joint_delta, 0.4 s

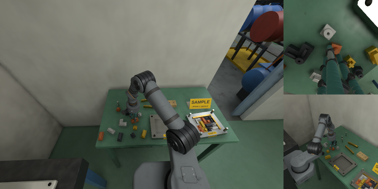R joints 3 -36 61 93 -7 31 36, 555 208 857, 0 0 -100, -19 -98 0, 31. Torso joints 860. Base. Camera 20 165 1696, 70 -3 -72, -4 -100 0

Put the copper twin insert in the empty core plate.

R500500500500500499500476 B500500500
